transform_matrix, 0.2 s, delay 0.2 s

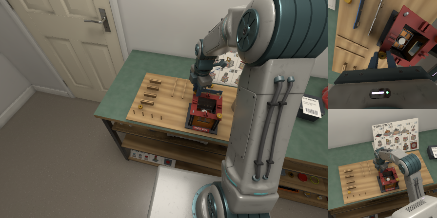R 520 111 145, 0 0 -100, -87 -50 0, 24. Camera -5 165 709, 57 11 -81, 19 -98 0
matrix: 0.499 -0.866 0.003 0.520 -0.866 -0.499 -0.003 0.111 0.005 -0.001 -1.000 0.145; gripper: 0.024

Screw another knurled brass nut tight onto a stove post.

matrix: -0.387 -0.922 0.009 0.521 -0.922 0.387 -0.005 0.110 0.001 -0.010 -1.000 0.146; gripper: 0.000
